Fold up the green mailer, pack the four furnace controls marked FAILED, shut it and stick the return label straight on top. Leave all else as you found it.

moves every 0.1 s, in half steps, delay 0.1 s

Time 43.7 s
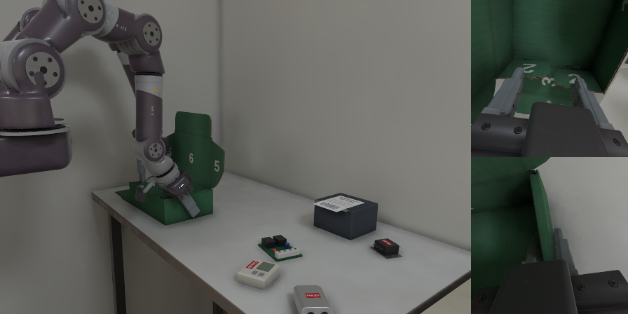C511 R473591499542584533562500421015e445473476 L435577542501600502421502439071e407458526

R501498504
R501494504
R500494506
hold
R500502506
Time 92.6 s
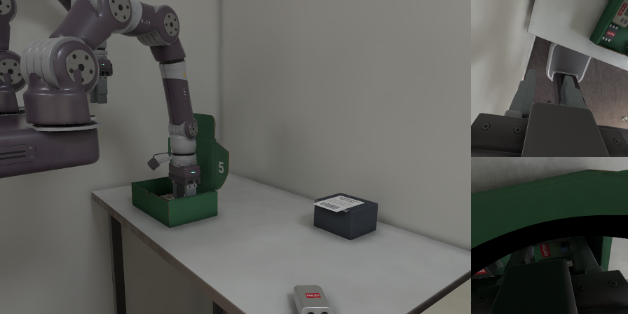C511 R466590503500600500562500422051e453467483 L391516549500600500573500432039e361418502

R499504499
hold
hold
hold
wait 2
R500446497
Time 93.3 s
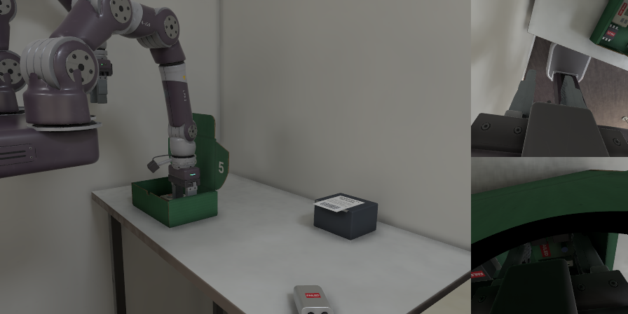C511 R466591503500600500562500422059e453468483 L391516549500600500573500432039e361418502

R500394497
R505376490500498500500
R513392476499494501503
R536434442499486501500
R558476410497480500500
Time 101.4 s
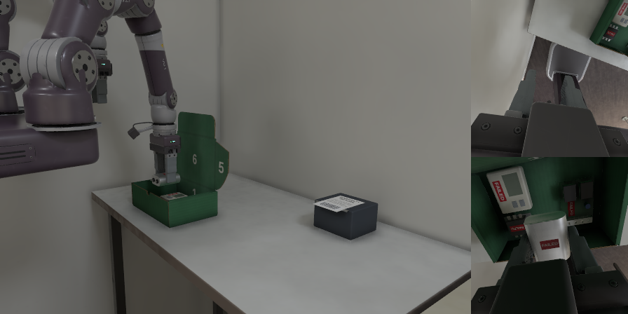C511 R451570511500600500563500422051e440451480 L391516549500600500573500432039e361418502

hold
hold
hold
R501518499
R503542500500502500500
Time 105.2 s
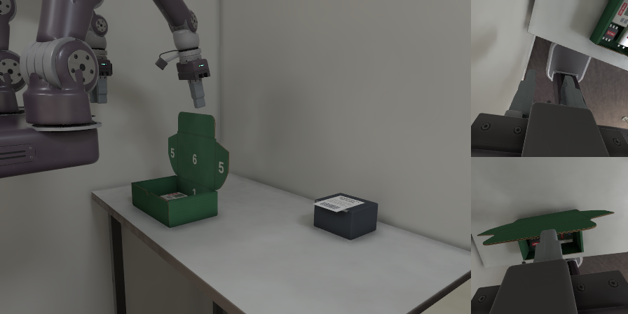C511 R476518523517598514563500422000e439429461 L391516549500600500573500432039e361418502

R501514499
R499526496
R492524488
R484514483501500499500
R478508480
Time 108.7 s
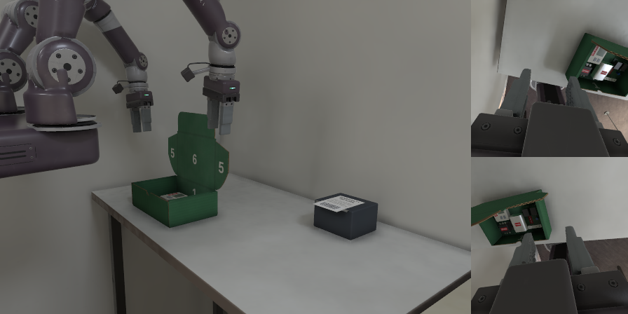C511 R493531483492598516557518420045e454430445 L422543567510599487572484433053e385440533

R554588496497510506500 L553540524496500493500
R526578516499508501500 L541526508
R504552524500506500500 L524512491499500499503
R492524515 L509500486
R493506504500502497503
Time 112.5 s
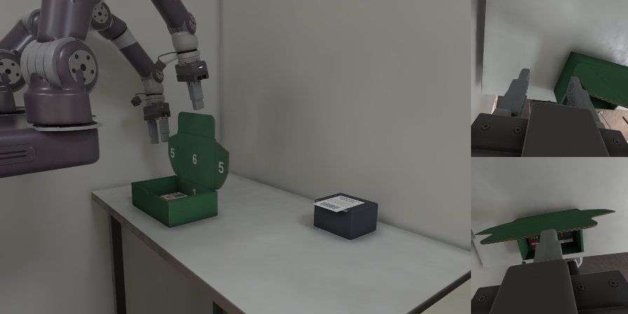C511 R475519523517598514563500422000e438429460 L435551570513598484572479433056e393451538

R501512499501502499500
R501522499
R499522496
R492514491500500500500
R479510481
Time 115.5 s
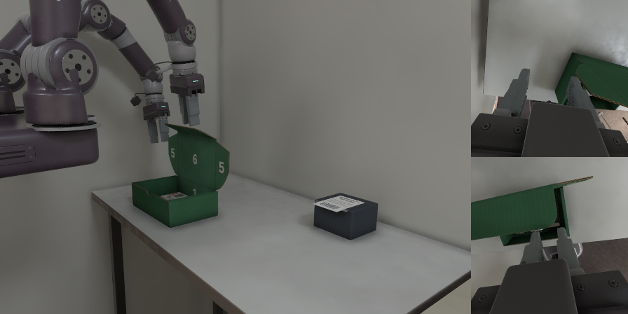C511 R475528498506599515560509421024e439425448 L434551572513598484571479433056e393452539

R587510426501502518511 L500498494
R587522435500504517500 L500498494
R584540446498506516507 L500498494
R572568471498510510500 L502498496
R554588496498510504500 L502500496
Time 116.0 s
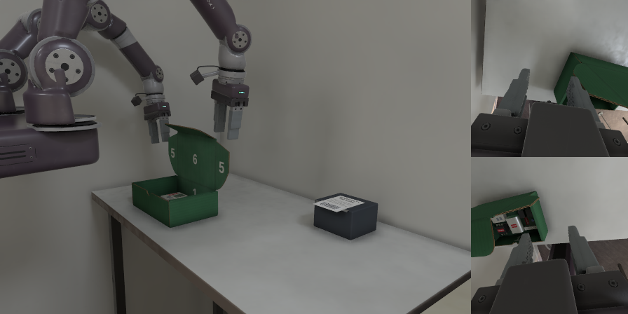C511 R498534480488598516555520419053e459432446 L435551571513598484571479433056e393451538

R525576515499508501500 L502500496
R504550524500506500500
R495522518 L497496497
R496506507500502497503
hold
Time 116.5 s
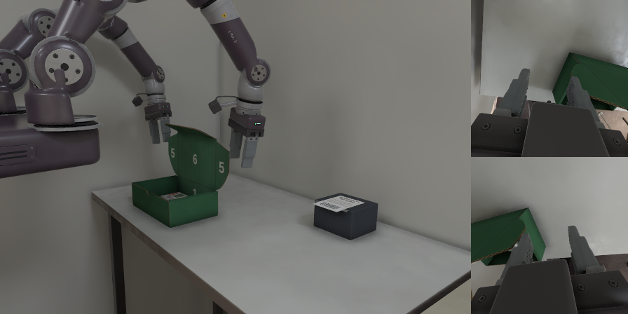C511 R505551483486598516550521416053e470444451 L436551570513598484571479433056e393451538

L499500499
hold
hold
hold
hold
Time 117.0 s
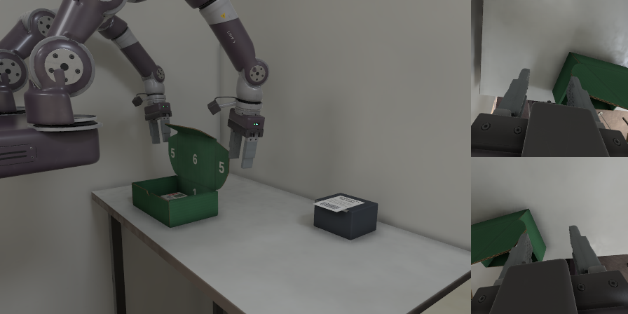C511 R505551483487598516549520415056e470444451 L436551570513598484571479433056e393451538

hold
hold
R496498498
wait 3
R491498508 L505498490
R484498515500498500500 L509498483
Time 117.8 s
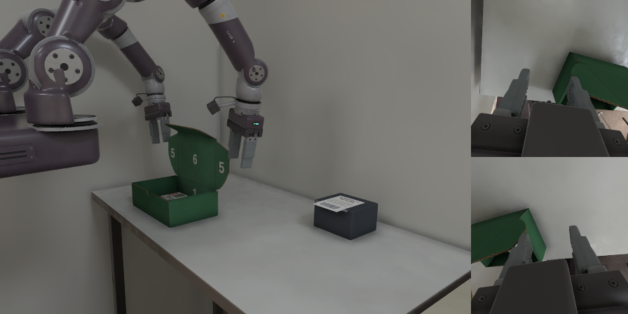C511 R504551483487598516549520415056e470444451 L436551570513598484572479433056e393451538

R481498509 L503498483
R483498500 L496498484500502500500
R485498495501492499500 L493496484501508499500
R485498495503482497500 L493498484502516496500
R484498498506468495500 L495498486503530494500
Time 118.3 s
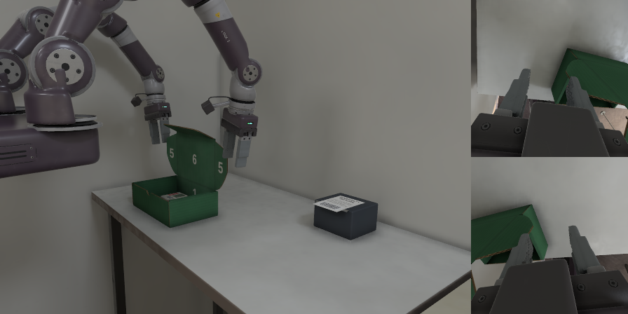C511 R501551485487598516554520418054e468443452 L436551566513598485569480430054e394450536

R486498502507456493500 L498498486504544493500
R484498507507450493500 L502498484505552490500
R484498509507446493500 L506496483505556490500
R484496512509444492500 L510496482505556490500
R485498514509444492500 L510496482506556489500
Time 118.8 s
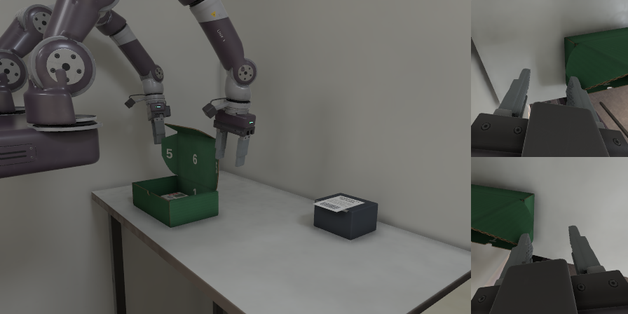C511 R498550486487598516584519449054e466442452 L436551563513598484532481407054e394449534

R483498516509442492500 L513496479506556489500
R481498518509442492500 L513496479506558489500
R484498518509440492500 L515498483506560489500
R488498517510440490500 L516500485509560489500
R487498521510442490500 L518498481509558489500
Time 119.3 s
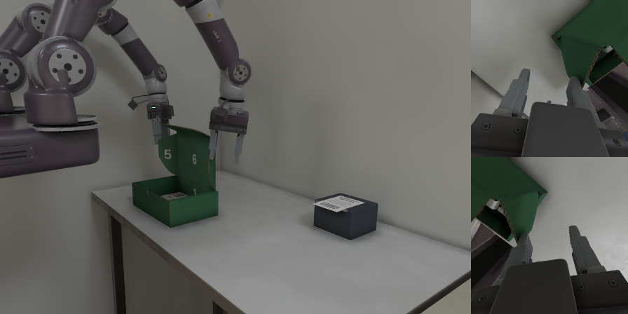C511 R494550491487598516599512507055e463442455 L440551558513598484472488405055e396448531

R481496526509442492500 L521496475506558489500
R476496530507442490500 L523496472506560489500
R475496532510442490500 L525496471507558490500
R476494530509448492500 L525494471507552490500
R477494528507454493496 L525496471506546492497
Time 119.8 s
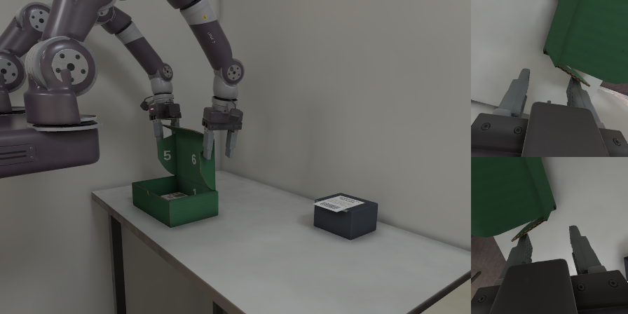C511 R489550498487598516584503554056e461443458 L446550552512598484430497429055e399448528

R478496523506460495500 L521496475504540493500
R481496518506466495490 L515496478504534493486
R484498509506468495500 L506496483503532492500
R486500500506468495500 L496500487502532493500
R479504489503480497500 L484504483502520496500
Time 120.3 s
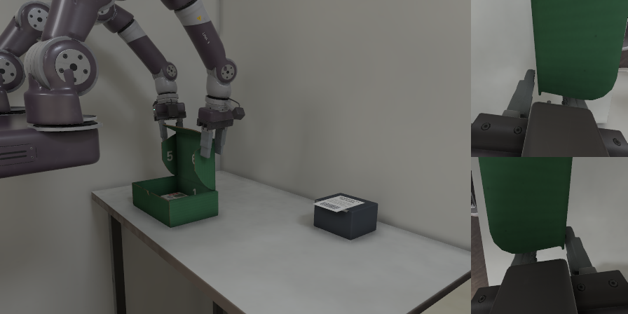C511 R485549502487598516557494582042e457443460 L450550547513598484408506461042e401448525

R471512478 L471512475
R467518474 L468518472500500500500
R470522476 L470522474
R472526479 L474526478
R475530479 L475530479
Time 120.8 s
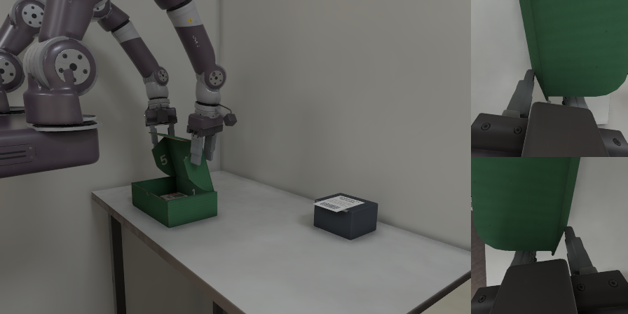C511 R478554497487598516555494583043e456442459 L444554541513598484407507464042e399447523

R478530482e505512506 L478530482
R482530484500500500500e507514507 L481530485
R483532485e507514507 L482532487
R485532487 L483532485
R482530487 L483532485
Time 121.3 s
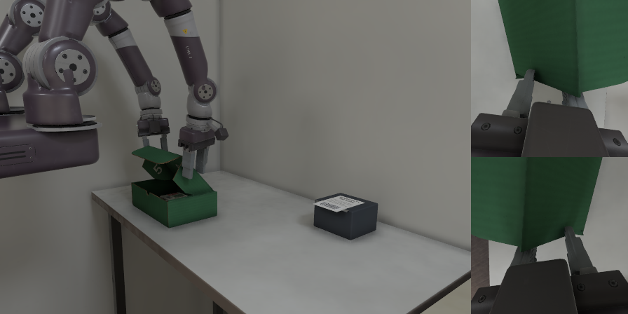C511 R473562493487598516555494583043e456445460 L439562537513598484407507464042e399449523

R482530487 L483532485
R483530488 L483532485
R488526490 L486530488
R490518493 L490520490
L496512493
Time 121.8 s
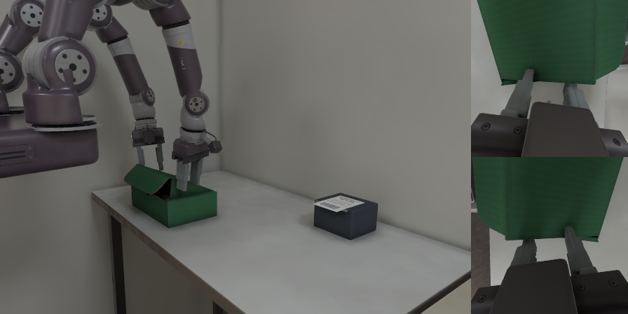C511 R470569491488598517555493583043e457450461 L435570535514598485407508465045e400453524

hold
L497504494497498503507
hold
hold
R506484500 L501486504
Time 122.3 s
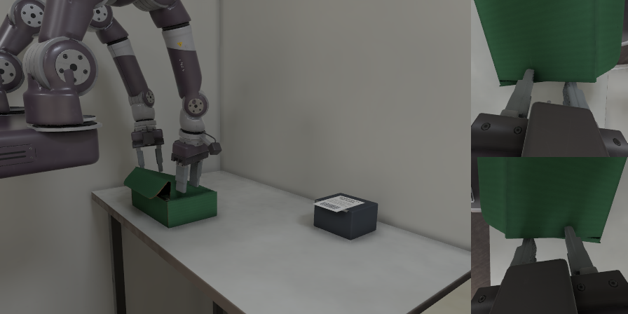C511 R470570491488598516554493584043e456450461 L435570535514598485407508465044e400453524

R518466502 L507468516
R535452505 L512454533499498501510
R551446501499506499500 L513442543500496500520
R563438474485526487503 L498418532499488501500
R570434445472548474500 L484398507498480504513
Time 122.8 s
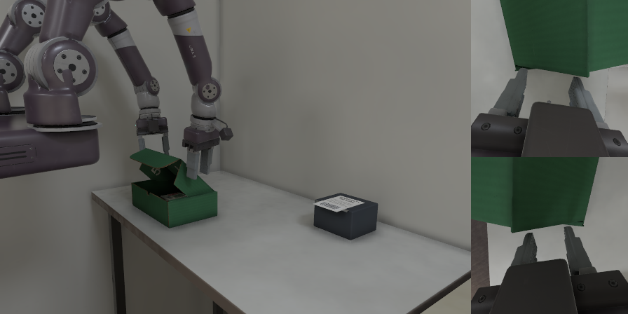C511 R479560490489598515558494581044e458445458 L437559542513598484407506463062e398449525

R585456444496552460497 L491408467503476509500
R602488459530542447494 L511434430510476513505
R614506467544530436500 L533464403512478516500
R617508467546526432497 L543488394515480516504
R618504465546524429500 L541506401514482515500
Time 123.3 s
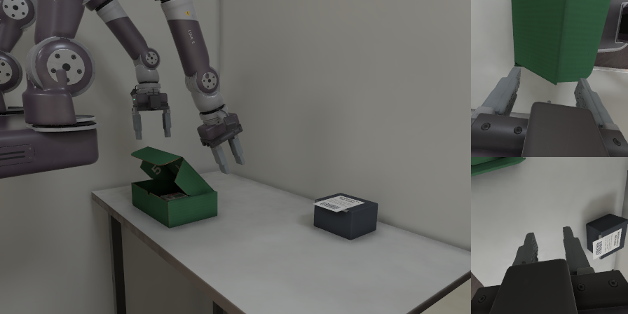C511 R504554479537590525574456550036e457439449 L440541527507600493417501444084e393435511

R614500464542524428500 L534514416511486512500
R607502465537514432500 L520512448505492506500
R596506467533500442496
R587510470530488450500 L499500496
R581514473525480457500 L496498498
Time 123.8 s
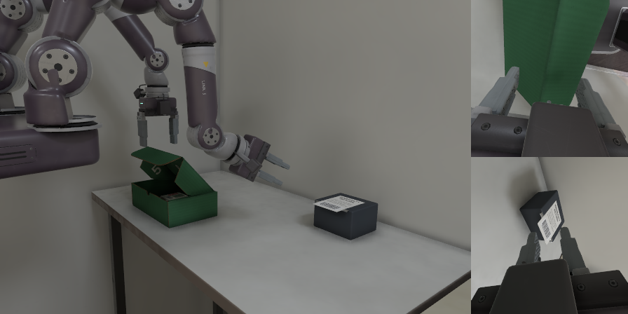C511 R534556470579543543539410519032e472461442 L446544513500600500422500437084e400437500

R579516473524476461500 L496498498500500500500
R573514472524476464500
R544510480516486476500
R512504492507494490497
R496496498500500497497
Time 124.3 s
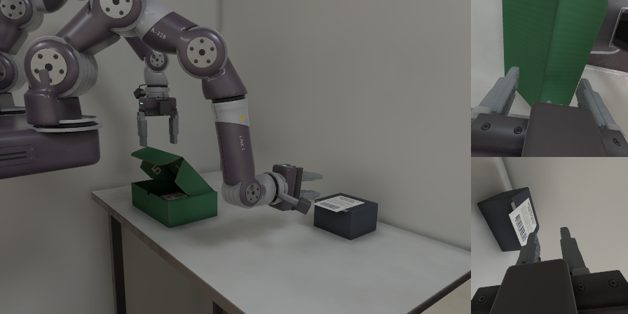C511 R551560463578511562509401506030e486487428 L446544512500600500422500437084e399436500

hold
hold
hold
hold
hold
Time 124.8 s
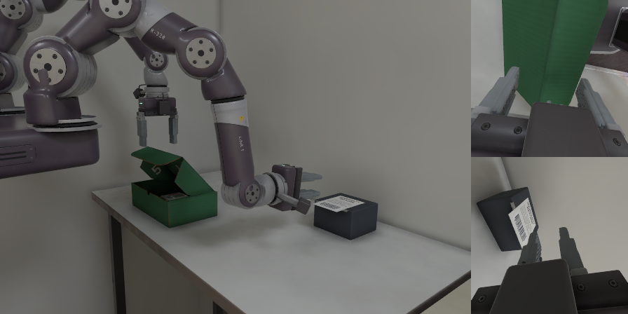C511 R551560463578511562509401507029e486488427 L446544513500600500422500437084e399436500

hold
L497498500
hold
L499512499
L496540496500502500500
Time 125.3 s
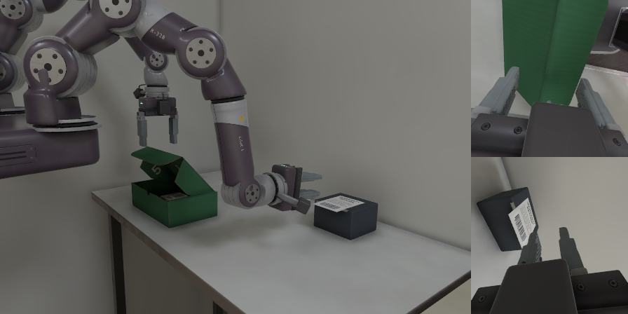C511 R551560463578511562509401507029e486488427 L446544513500600500422500437084e399436500

L496556496500502500497
L496550498
L499544501
L503548506
L507544507501500499467
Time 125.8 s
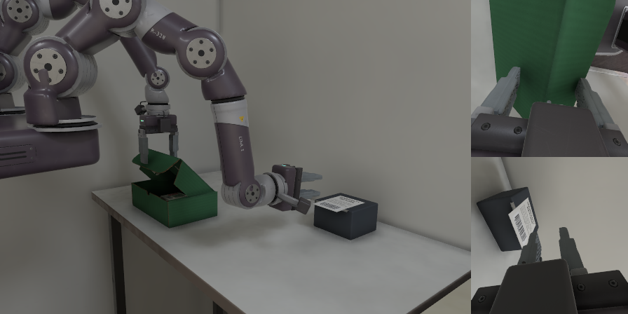C511 R551560463578511562509401507029e486488427 L446557512499600500422499438081e406443502

L505524506
L499510501
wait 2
R499498501
hold
L497504500499500501493
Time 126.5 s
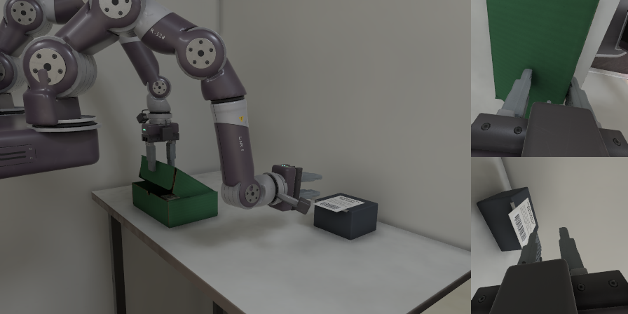C511 R551560463578511562509401507029e486488427 L447562513500600500422500438050e409448503

L493512498
L489518494
L486526491
L486530491499500501493
L486532491
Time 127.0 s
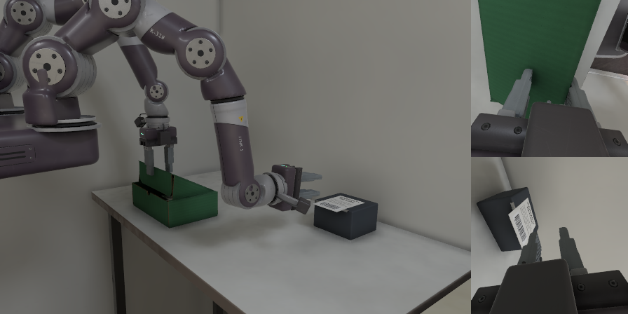C511 R551560463578511562509401507029e486488427 L446565512501600501422502438049e409449503

L483534491
L485532492
L486530494496500507524
L486526494
L489520494
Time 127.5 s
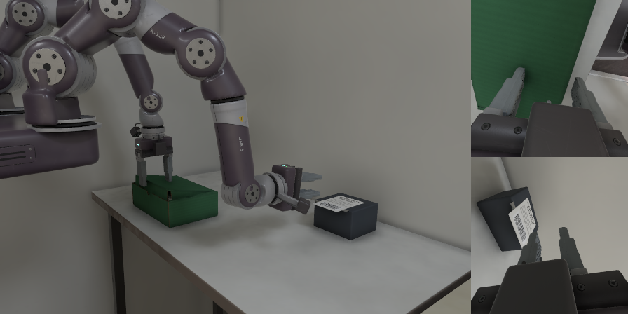C511 R551560463578511562509401507029e486488427 L444572510502600501422502438076e411453502

L489516494
L489516494
L493514496
L494512497
hold
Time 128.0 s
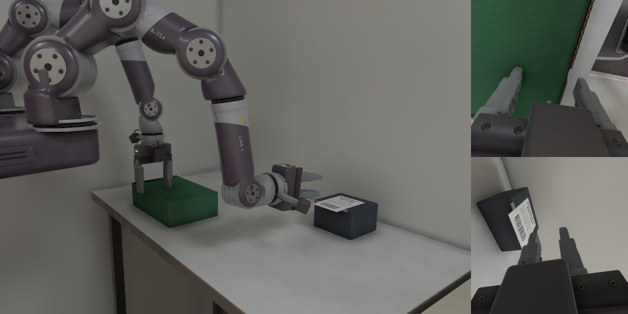C511 R551560463578511562509401507029e486488427 L443576509501600501422501437076e413456502

hold
hold
R502534493 L500466503497490503493
R505568490 L504430507497474503500
R509570497 L511430514499452501493
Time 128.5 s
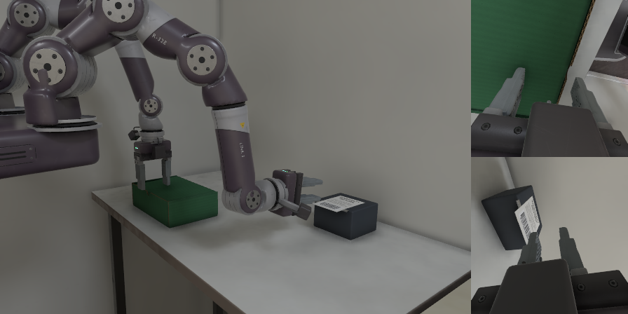C511 R552565463578511562509401507029e486491427 L443572510501600500426501433069e412454502

R515552510 L509454516499432501500
R523530522500500500500 L512468519500424500493
R529512525 L511476520501422501500
R523502522 L509480519501422501493
R517498515500500500471 L511480517500422500500
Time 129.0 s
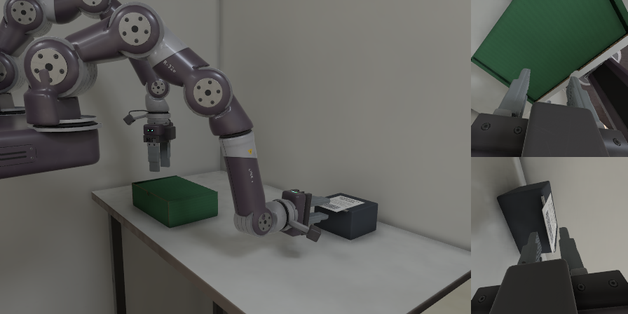C511 R558575467578510562508401506029e488505429 L446561515500600500481500402048e408447503

R510496507 L511480517500422500493
L509480519500422500500
L509480519500422500493
L511482517501428499500
L507488510501454499493
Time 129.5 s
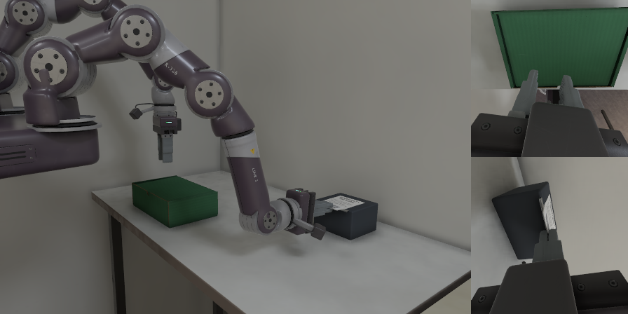C511 R560575468578510562508401506000e488506430 L450556519500600500551500414034e407446506

hold
L499498501500498500493
hold
L497500500500500500493
R499494501
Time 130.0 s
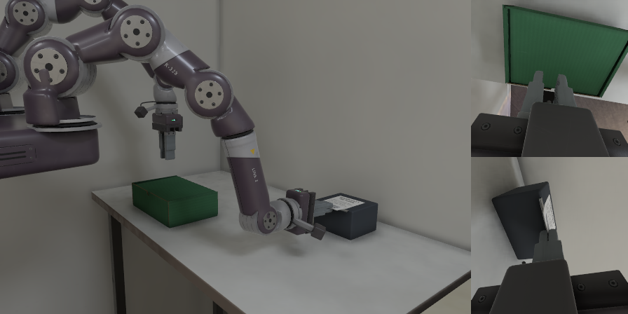C511 R560575468578510562508400506000e488506430 L451556520500600500562500422013e407446506

R497472500 L500498494500502500495
R493442498 L502496493
R484412498500498500500 L500496494500500500497
R469402505500490500500
R433428522497470500500
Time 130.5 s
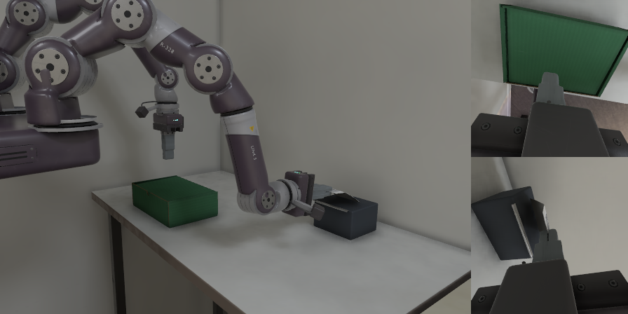C511 R558562468577511563508401507000e488494430 L451555519500600500562500421000e407446505

R398464541497450500500
R381486549497442500500
R375496549496438498500
R371498547496436498500
R370498546496436501500
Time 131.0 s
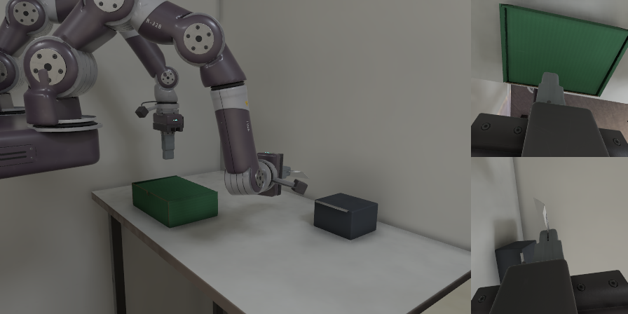C511 R531555479542514590504401514000e485482427 L451555519500600500562500421000e407446505

R369500544496438501500
R370500543496438501500
R370498540496436501500
R370498537496436501500
R370500537497438500500
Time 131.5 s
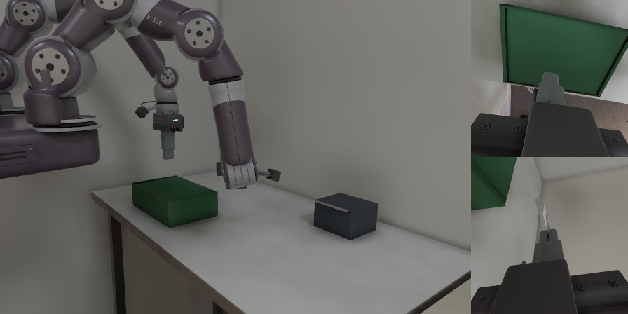C511 R497555491488519597496402519000e484479431 L451555519500600500562500421000e407446505

R372500536497438500500
R375502533494440500500
R384508535494448500500
R413522538497466500500
R442532538500484500500
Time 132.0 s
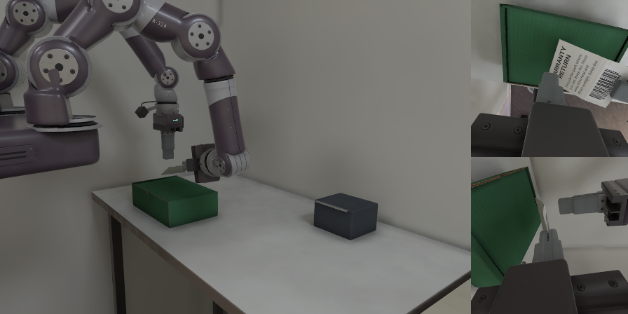C511 R466557502443523579486403518000e480478447 L451555519500600500562500421000e407446505

R470522523
R487508507500498500500
R496500498
hold
R499502501 L497506500
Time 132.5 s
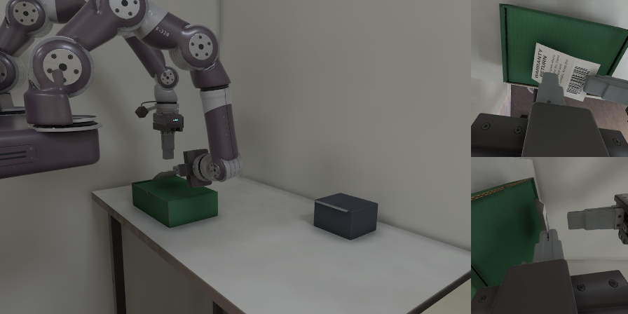C511 R461561506439523576486403518000e478482453 L451555519500600500562500421000e407446505

R501516501 L502534496
R503530500 L505560490
R504536496 L503564492
R504534493 L499556499
R504528493 L490546510
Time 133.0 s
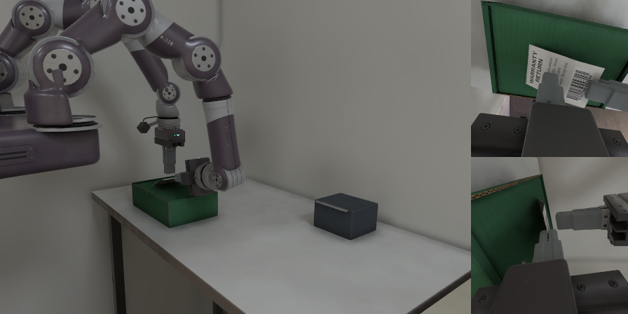C511 R462568506439522576486403518000e480488453 L452567518500600500562500421000e412453506

R503522494 L481538518
R500514497 L485524514
R496506498 L493514504
L497510500
L499510499
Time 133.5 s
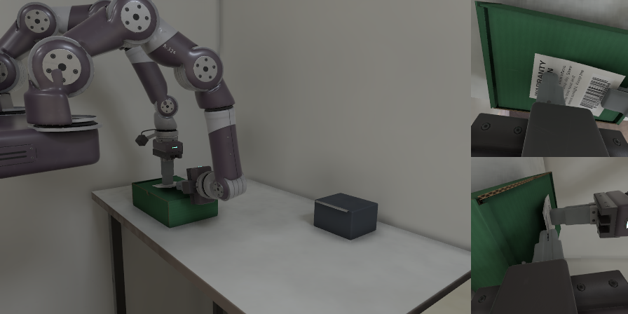C511 R463572505439523576486403518000e481493453 L450576521500600500562500421000e415459509

L497508500
R497498500500500500510 L497510500
R497494500500500500509
R500490497500500500511
R509490489
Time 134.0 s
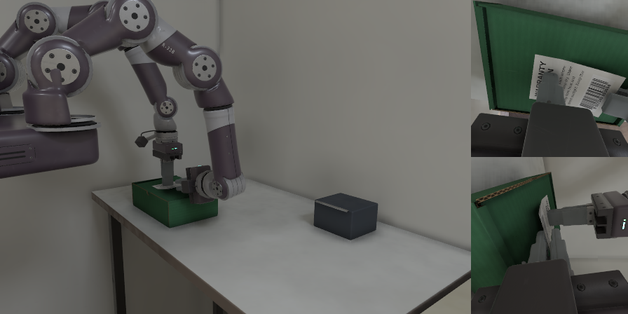C511 R463572505440523576486403518010e481493453 L450576520501600500562500422000e415460509

R521488475 L497508500
R537478454 L500498497
R550466439 L506488489
R550454436 L524486467
R540452446 L533490453
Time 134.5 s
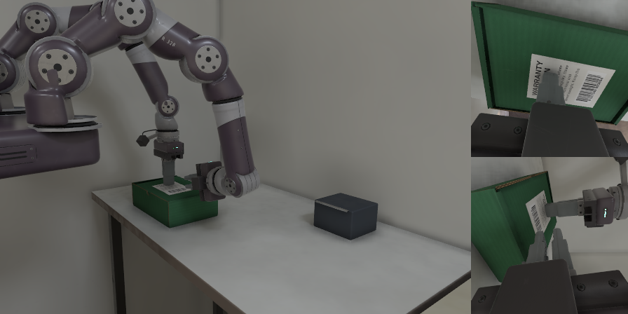C511 R472566494440523577486403518012e484489445 L452575519500600500562500422000e415460508

R521470469 L521500467
R505488490 L506506489
L499512501
R497498503 L497510503
L497508500
